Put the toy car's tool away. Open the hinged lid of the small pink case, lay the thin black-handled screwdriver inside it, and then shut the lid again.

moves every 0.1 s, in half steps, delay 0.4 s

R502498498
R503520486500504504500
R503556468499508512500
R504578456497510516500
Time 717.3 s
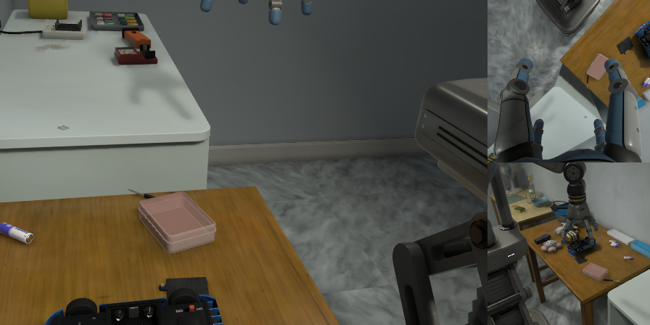C525 R510528436500600500404500474126t500427623i572500623m500572623r428500623e567447407

R504582452497512516500
R504578454499512514500
R504574456499510514500
R504572460497508512500
R503568462497506510500
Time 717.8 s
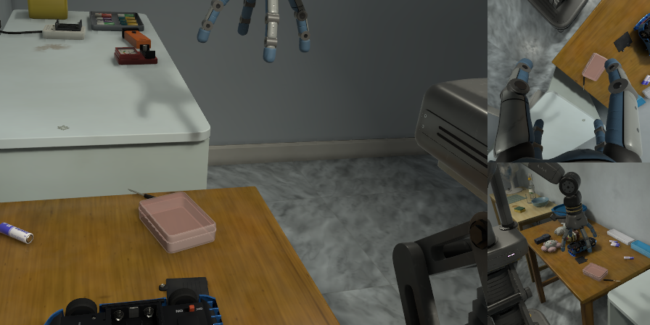C525 R510540429492600499403492479126t500427623i572500623m500572623r428500623e567447406

R503564464499506508500
R503560466499504508500
R503558466497504508500
R503558466497504508500
R502542474500504504500
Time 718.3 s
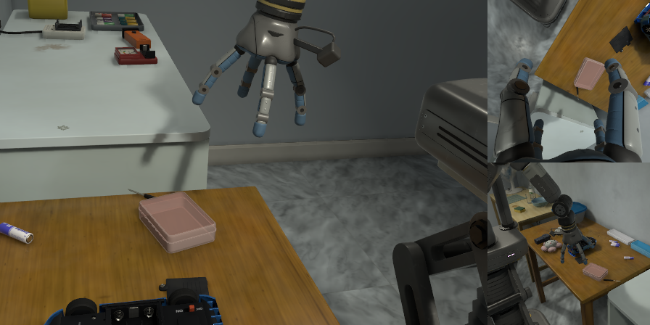C525 R510561418481598498403481488126t500427623i572500623m500572623r428500623e561451404

R503516488
hold
hold
R502498500
hold
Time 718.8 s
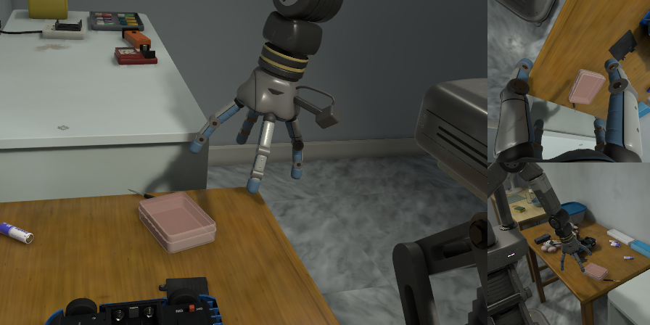C525 R510575410476597498403476492126t500427623i572500623m500572623r428500623e554459402

R496500500500500502500
R476504498500500504500
R454508494499498506500
R442510493499498508500
R440510493499500510500
R442510493499500510500
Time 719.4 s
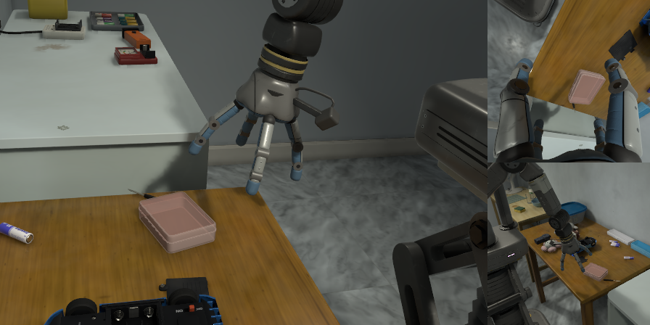C525 R509575410476597498403476492126t500427623i572500623m500572623r428500623e553459402

R442510495499500508500
R442510495499500508500
R442510493499500510500
R442510493499500510500
R442510493499500508500
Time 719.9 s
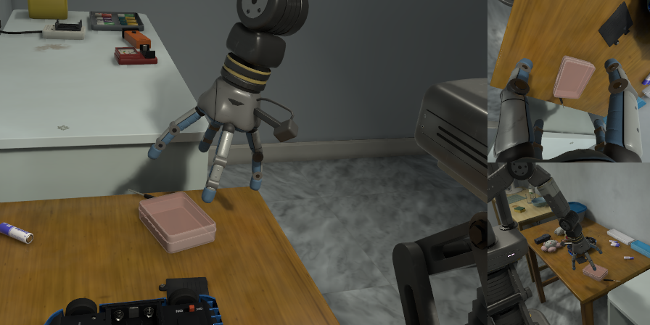C525 R494578409469595497405469491126t500427623i572500623m500572623r428500623e548467401

R442510493499500508500
R448510493499500508500
R470514497
R490516499
R500516500502500500500
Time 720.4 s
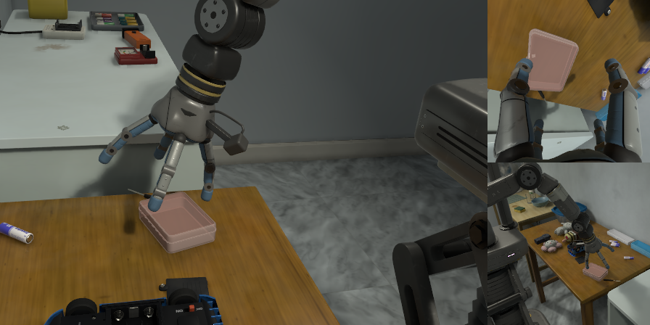C525 R478582407463593496408463492126t500427623i572500623m500572623r428500623e543477400

R502514498502500498500
R502512500
hold
R502510500
hold
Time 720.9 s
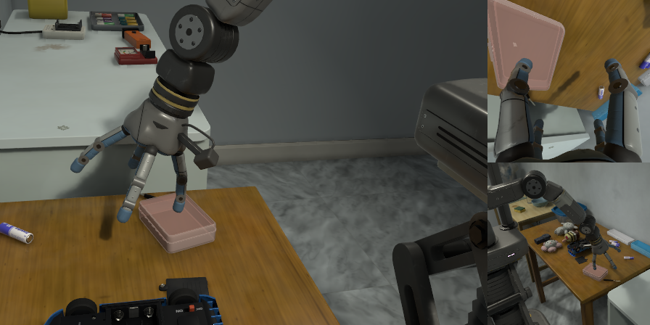C525 R470586406460592496409460492126t500427623i572500623m500572623r428500623e540485399

R504510496
R510510483500498500500t500498500
R517510467498498498500t500497499
R520508458498500498500
R522504460500502498500
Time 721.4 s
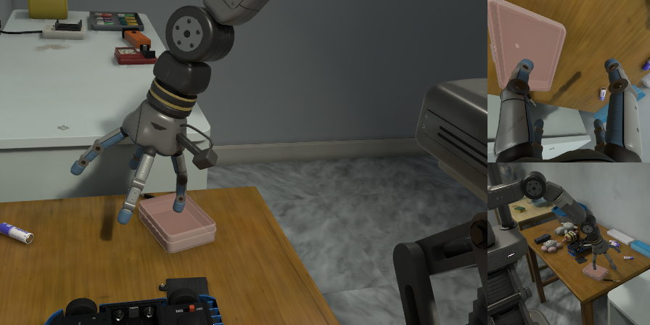C525 R471586406462593497408462492126t500429624i572500623m500572623r428500623e540486399

R512490473500500500500t500498499
R511480491500496500500
R528486502503482494500t500501500
R549498508503466486500
R557504509506460482500
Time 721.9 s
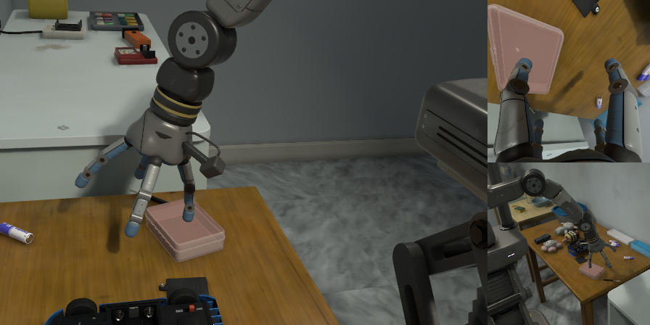C525 R474587400466594497406466491126t500426623i572500623m500572623r428500623e540483395

R559506509506458482500
R559508509506458482500
R553506509505462484500
R534502503503478490500
R512500499
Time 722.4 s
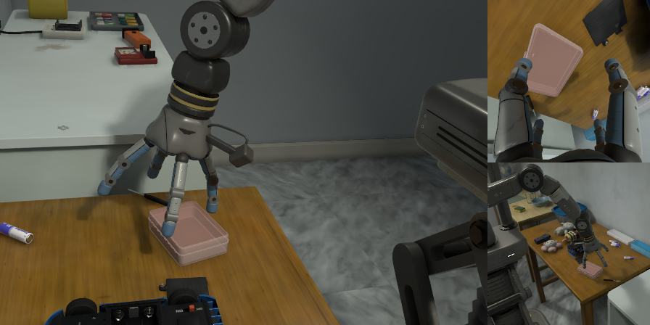C525 R483586400476597494408475471126t500427623i572500623m500572623r428500623e542479396

hold
hold
hold
hold
R504496500
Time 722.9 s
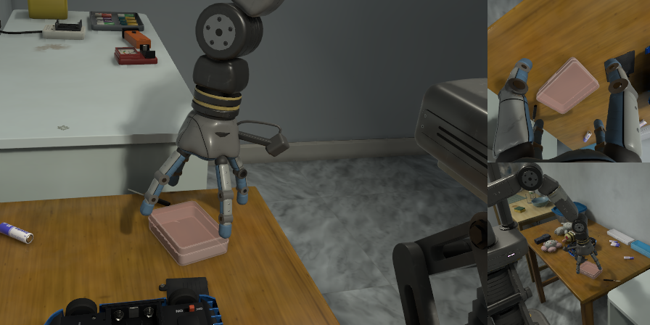C525 R494587401488599492416485447126t500427623i572500623m500572623r428500623e542477398

hold
R502496498
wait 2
R502498500
R500506504502500498500
R495518506504500496500
R498538502
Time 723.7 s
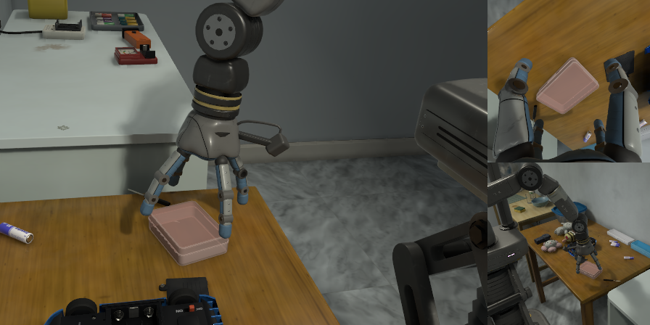C525 R494587401488599492416486448126t500427623i572500623m500572623r428500623e543477398

R500552500
R502548500500500500500
R502532500
R502514498
R504510498t500502501
hold
